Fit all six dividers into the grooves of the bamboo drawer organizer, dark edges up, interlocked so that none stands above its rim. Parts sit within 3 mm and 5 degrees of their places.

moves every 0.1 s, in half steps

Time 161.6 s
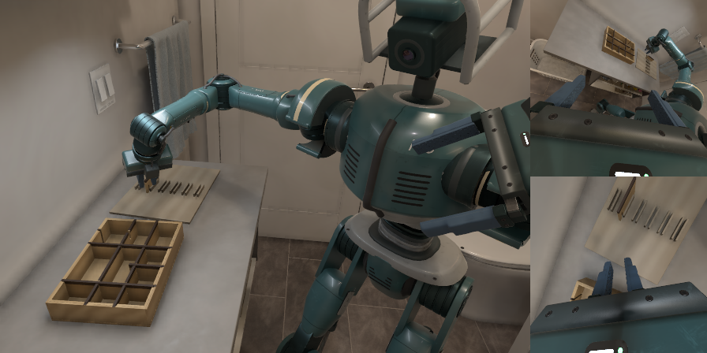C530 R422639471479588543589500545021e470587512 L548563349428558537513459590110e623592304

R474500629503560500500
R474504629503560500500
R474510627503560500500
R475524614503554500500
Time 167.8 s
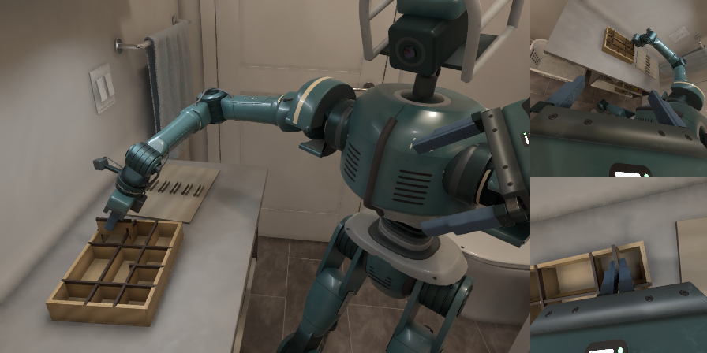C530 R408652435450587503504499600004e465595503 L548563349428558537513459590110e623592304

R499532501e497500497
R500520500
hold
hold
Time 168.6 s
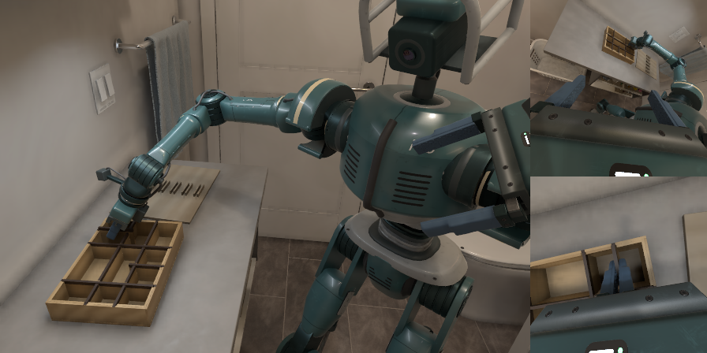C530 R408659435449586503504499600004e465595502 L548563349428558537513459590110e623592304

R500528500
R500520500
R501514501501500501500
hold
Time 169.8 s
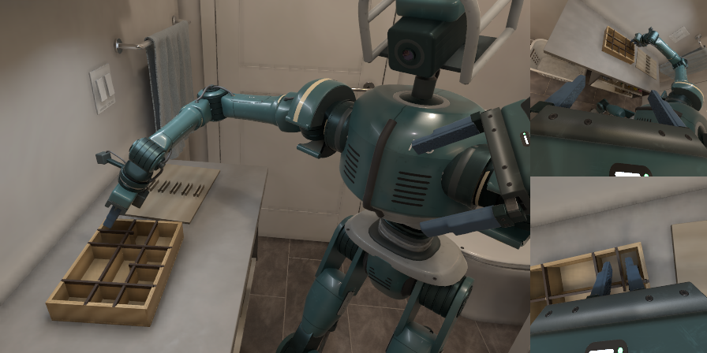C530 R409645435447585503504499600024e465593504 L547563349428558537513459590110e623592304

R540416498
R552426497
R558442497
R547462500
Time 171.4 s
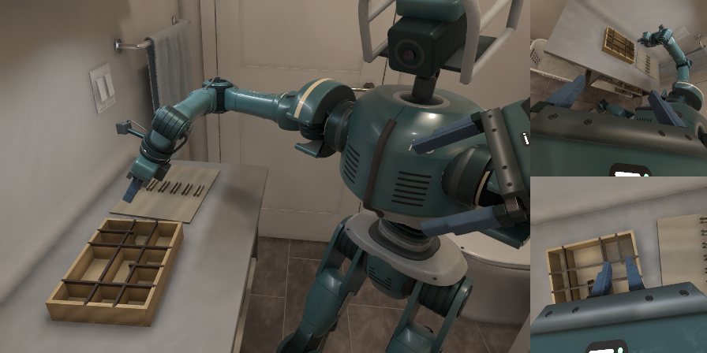C530 R423628435447585503503499600024e467589507 L548563349428558537513459590110e623592304

done
